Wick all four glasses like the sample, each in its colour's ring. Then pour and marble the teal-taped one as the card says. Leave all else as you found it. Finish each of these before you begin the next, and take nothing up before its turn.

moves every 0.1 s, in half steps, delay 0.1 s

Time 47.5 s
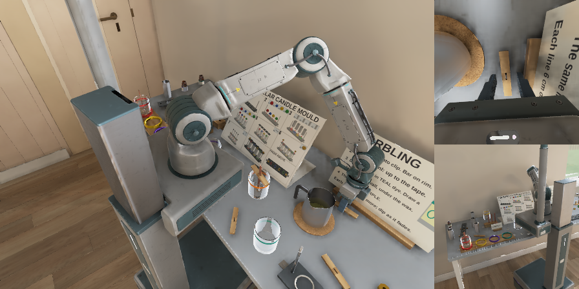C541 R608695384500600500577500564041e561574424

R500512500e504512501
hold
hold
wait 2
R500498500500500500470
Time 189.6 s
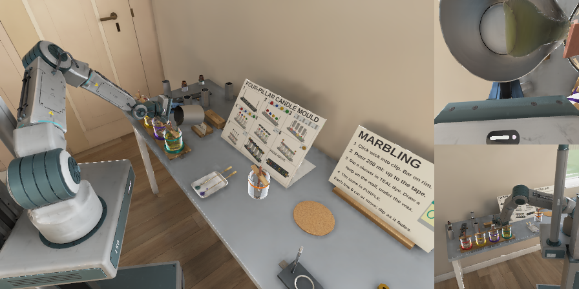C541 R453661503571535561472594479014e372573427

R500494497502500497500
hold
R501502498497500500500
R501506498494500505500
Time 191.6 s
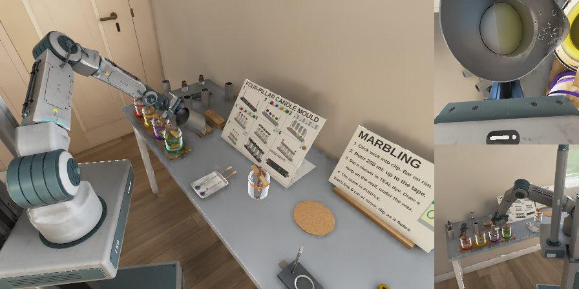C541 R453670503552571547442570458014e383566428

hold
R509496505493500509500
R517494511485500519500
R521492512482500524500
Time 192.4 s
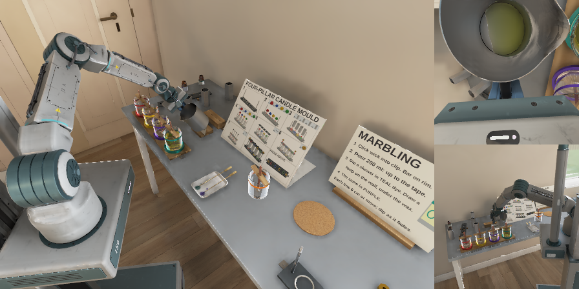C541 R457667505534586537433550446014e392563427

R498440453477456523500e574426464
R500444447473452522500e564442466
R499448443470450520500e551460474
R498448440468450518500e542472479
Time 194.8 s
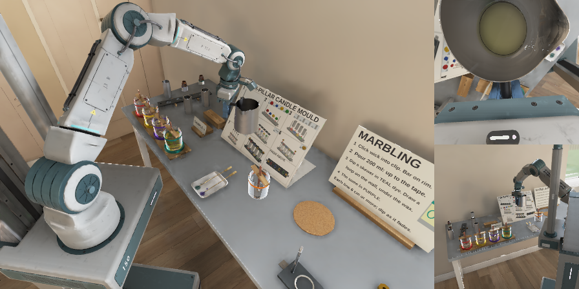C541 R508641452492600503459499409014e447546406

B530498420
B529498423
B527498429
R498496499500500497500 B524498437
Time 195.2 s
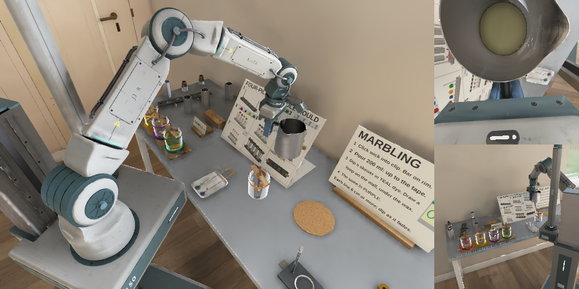C541 R547641417493600505437499423014e478546385

R497496500 B520498447
B516499458
R498498503 B512499470
B507499482
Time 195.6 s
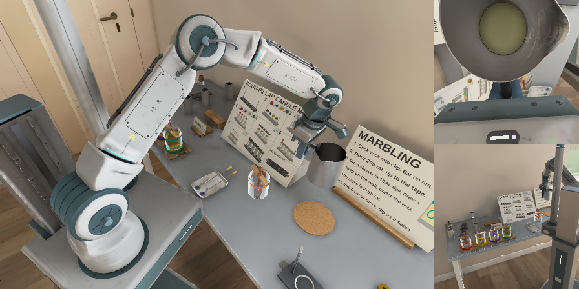C541 R564641392494600506426500433014e490545373

hold
R498496503
hold
hold
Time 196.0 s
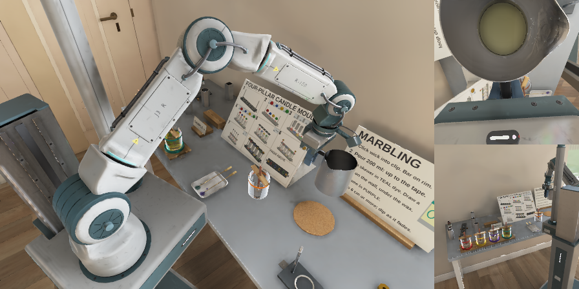C541 R566641390494600506425500434014e491545372

hold
R498518503 B500500500
R494542508
R495576506
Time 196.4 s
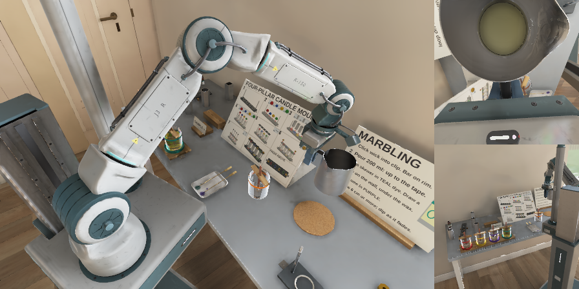C541 R566643390494600506425500434014e492547373

R498596503498498499500e527546518
R497614500e532558520
R499616502e534562519
R499602502e530556513
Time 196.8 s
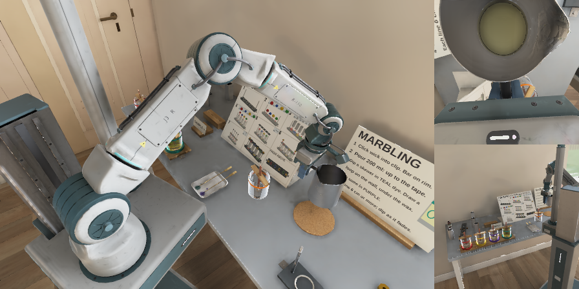C541 R565665391494600506425500433014e498558376

R500582497501500498500e524550511
R498554499
R500530500
R500510500
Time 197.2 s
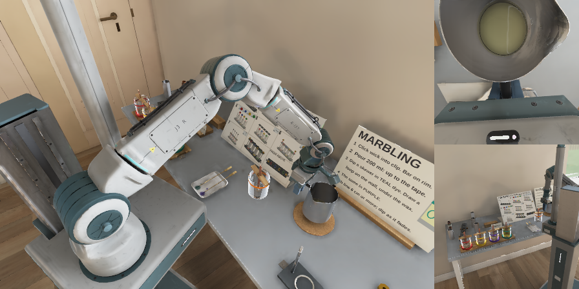C541 R565681392494600507425500433014e502566378

R501502498498500499500
hold
hold
R497508500
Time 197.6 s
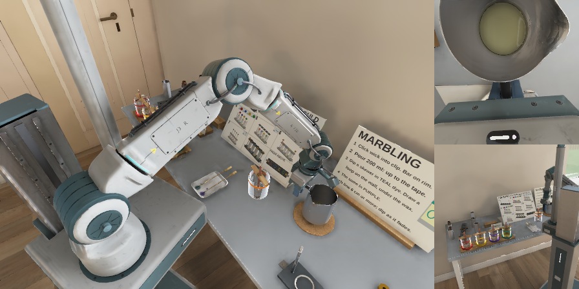C541 R565682391494600507425500433014e503567378

R496520499
R498522499
R498514499
R500504500
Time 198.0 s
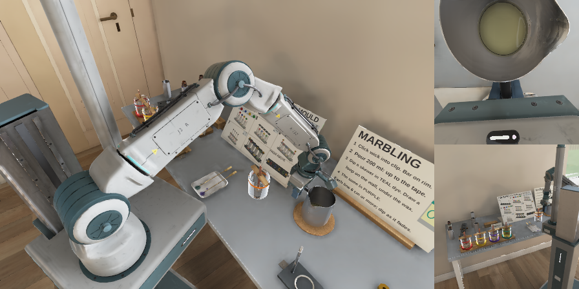C541 R565686392494600507425500433014e503569378

R498502499
hold
hold
R500502500499500502521
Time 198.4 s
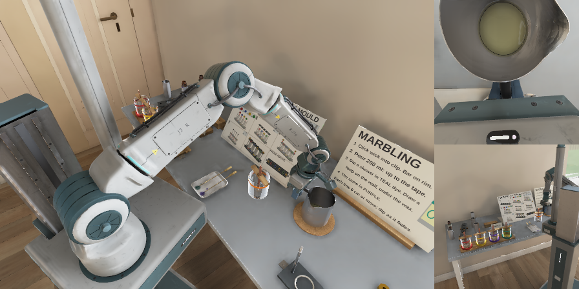C541 R565686392495600506425500433014e503569378

hold
hold
R498500499
R498484499
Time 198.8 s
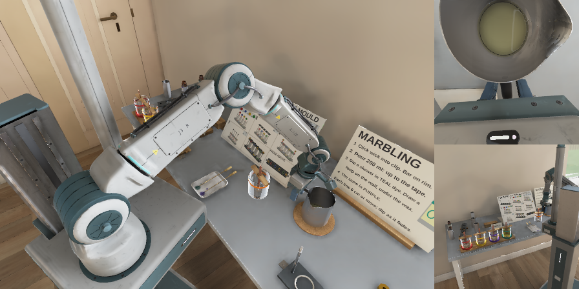C541 R565686392494600506425500433035e504569378

R498458499
R500428500e479454494
R500408500e471446495
R496398505498506499500e459442501
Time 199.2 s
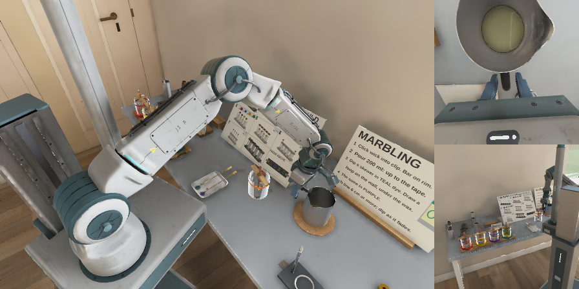C541 R565676391494600506425500433035e500561377

R488394509494520495500e445440513
R471404521487534490500
R447422540481544488500
R423450557476554489500
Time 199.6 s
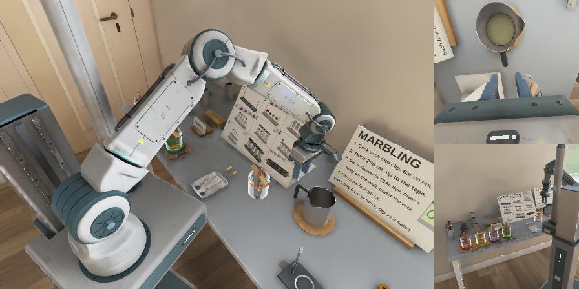C541 R561655394500600501415500447035e485549383

R407476567472562491500e388512583
R399496571469568491482e394540588
R395508573466570494500e409560581
R395516570466572499500e439568566
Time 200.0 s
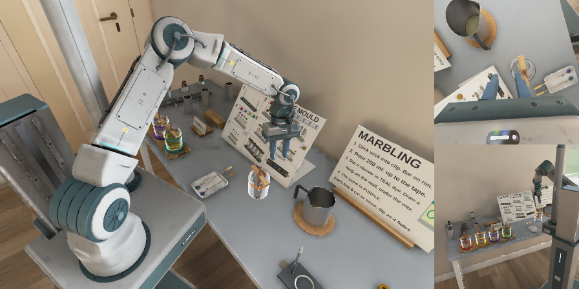C541 R541651408502598480401500490017e463555399

R393524569466574504500e472564546
R396536569468574508500e505558529
R400552564470572512500
R410574557472570516500
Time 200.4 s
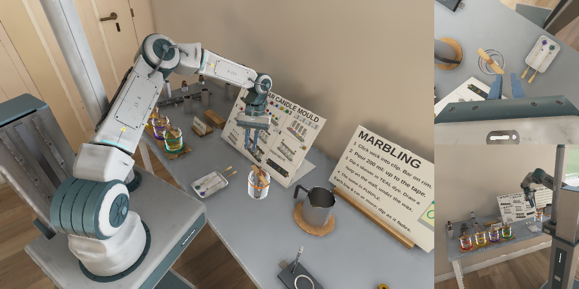C541 R518657423483590460409501541017e460569407

R426598546478564518500
R449602534484554518500
R471592518489542514500
R485570509494530511500e538568497
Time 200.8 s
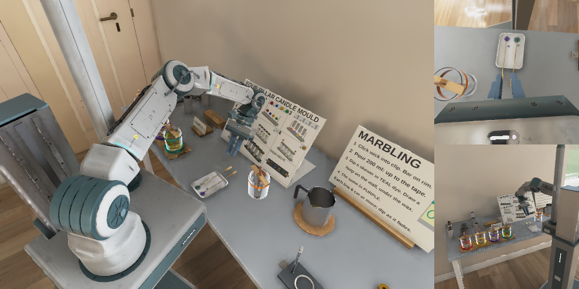C541 R504675431455579459433501574017e469589410

R495548504498518506500
R499524502500510503500
R500508500502504501500
hold
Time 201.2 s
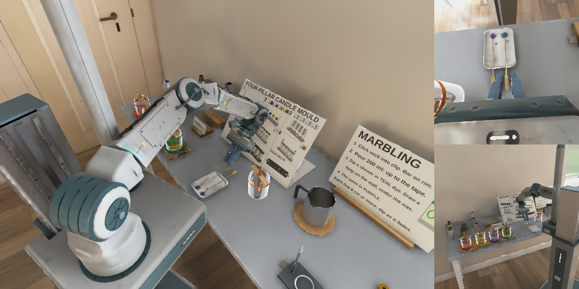C541 R503684432448577463443501582017e473595409

hold
hold
hold
R496518495
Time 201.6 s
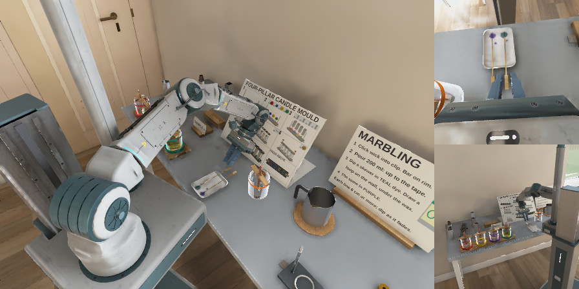C541 R503684432447577463443500582017e473595409

R493536492500502500500
R495544491
R496540495500502500500
R497532498
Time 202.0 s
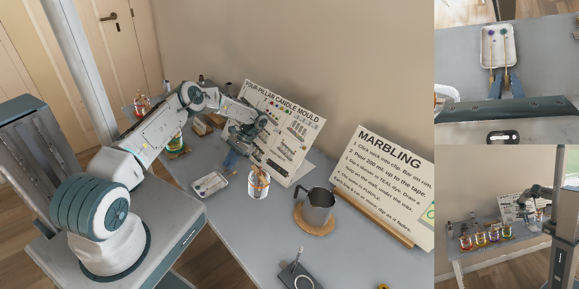C541 R502691431447576463443500582017e474599409

R498522499
hold
hold
R500500500
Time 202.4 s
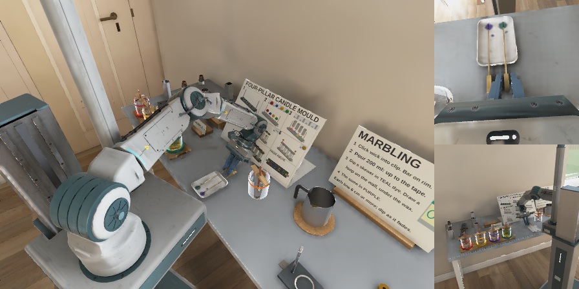C541 R502695430447576463444500583017e474601409

hold
R500500500500500500483
hold
hold
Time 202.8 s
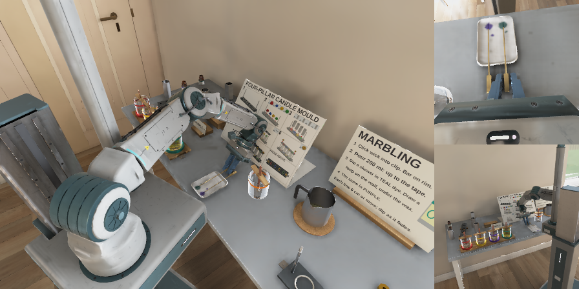C541 R502695431447576463444500583017e474601409

hold
hold
hold
R500496500
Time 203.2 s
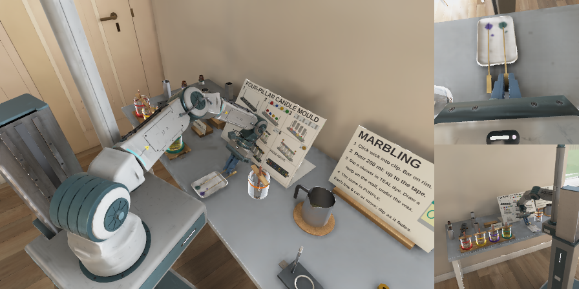C541 R502695431447576463444500583008e474601409

R500474500
R500448500e486464505
R502432501501500498500e482450504
R507426508504498495500e480446502
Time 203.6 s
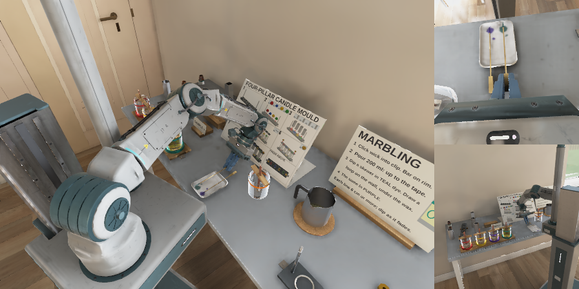C541 R502688431447577464444500583008e472595410

R526418522509492489500
R543412539513488483500
R557408554518486476500
R565408560521484473500
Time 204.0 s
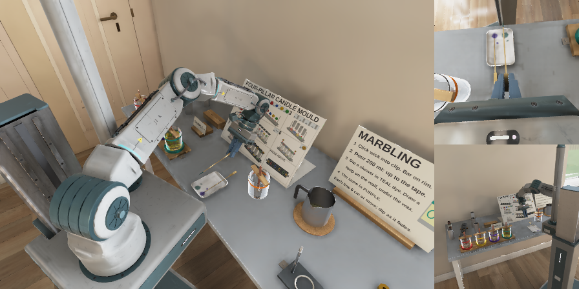C541 R508671437457584467439500579008e470583408

R568408563522484472500
R567414564522484474500e509478489
R557426557519488479500
R544442544514490485500
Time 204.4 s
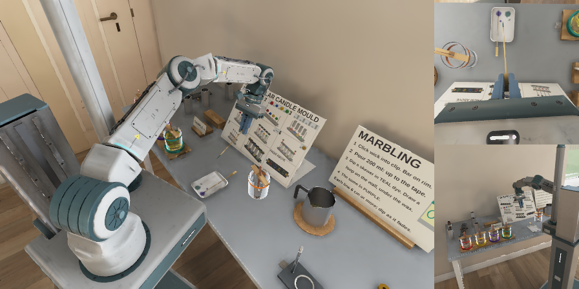C541 R522652450477595477430500572008e472578406

R531460529509494492500
R518476516
R508490506501500498500
hold
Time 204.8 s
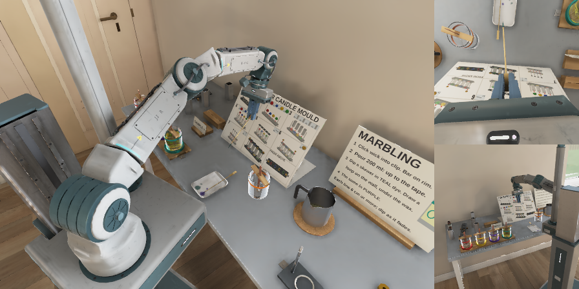C541 R528644456483597482428500569008e476579404

hold
hold
B494500494
B482500483
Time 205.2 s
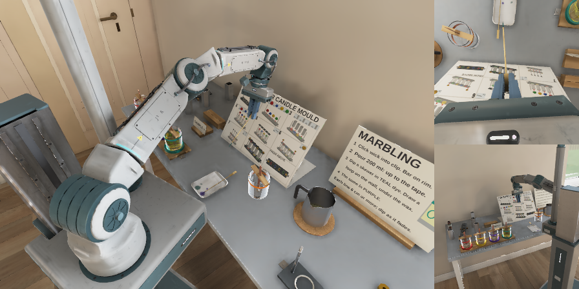C541 R528644456483597482428500569008e476579405

B469501469
R497500500 B457502457
R501500498 B448503448
B440503442
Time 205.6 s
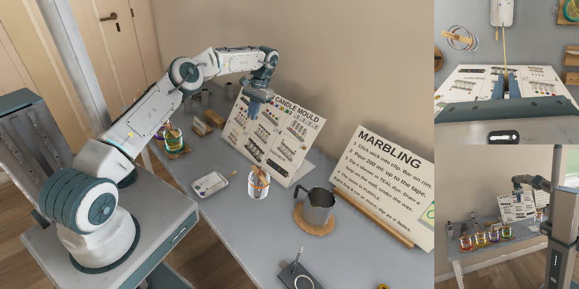C541 R528644453481597484435500576008e471579408

B436504438
R500500500 B433504436
R501500498 B434504436
B438504441
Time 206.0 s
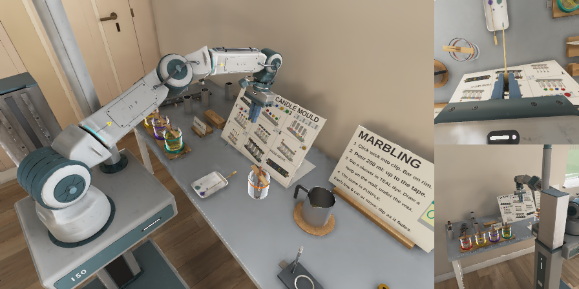C541 R528644449479597487450500586008e463579415

B444503447
B452502456
R500500500 B462502466
B475501475
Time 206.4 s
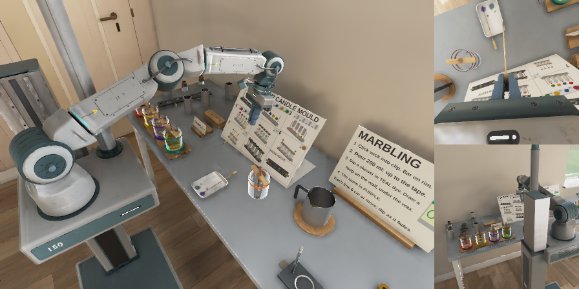C541 R527644446477597491463500593008e458579422

R501500498 B488501488
R500500500 B495501499
B493501501
B486501502
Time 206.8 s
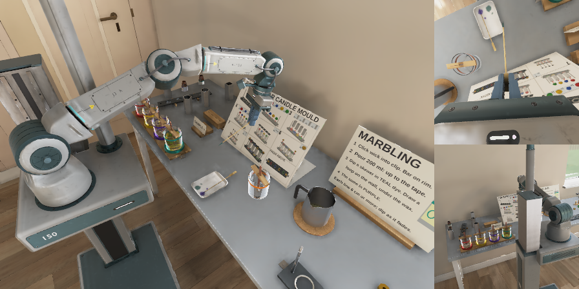C541 R527644446477597492466500594008e457579424

B478501503
B471500505
B464500507
B458500507
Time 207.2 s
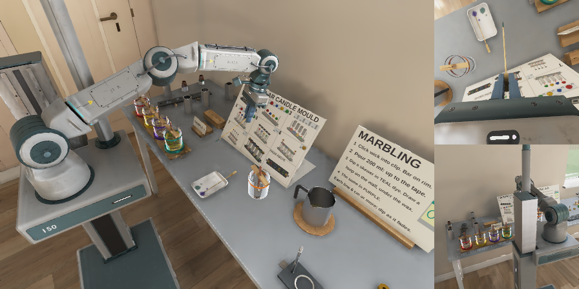C541 R522644455477597492466500594008e451579434

B453500507
B448500508
B442500509
B438499509
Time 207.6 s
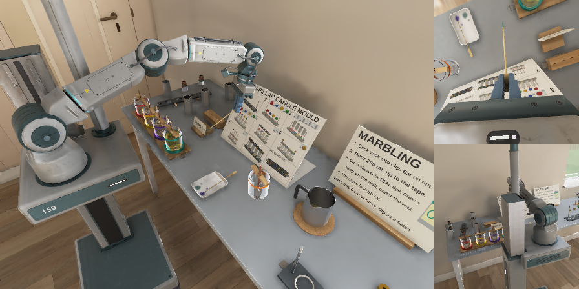C541 R511644475477597491465500594008e440579454

B434499510
B431499510
B428499508
B427499508
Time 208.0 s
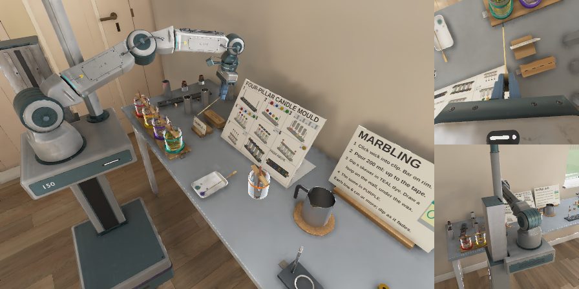C541 R495644503477597491463500593008e425579481

B425499508
B425499507
B425499508
B426499507
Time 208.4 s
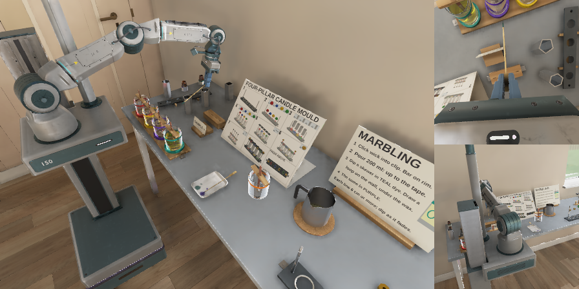C541 R477644533477597490460500592008e407579510

B427499507
B429499506
B432499506
B435499505
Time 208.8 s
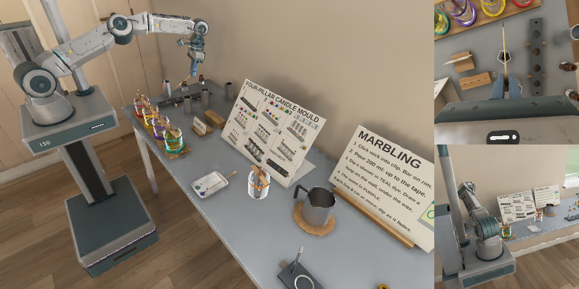C541 R458644562478597489458500591008e389579536

B439500504
B444500504
B449500505
B455500506
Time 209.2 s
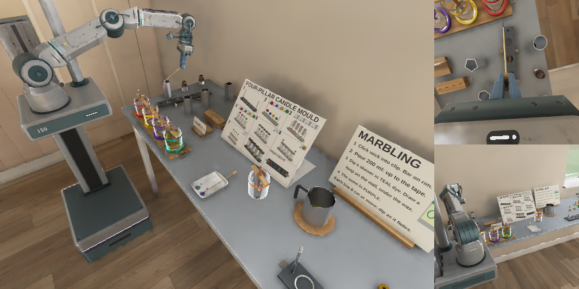C541 R443644585478597489457500590008e375579557

B461500504
B467500503
B474500503
B480500502
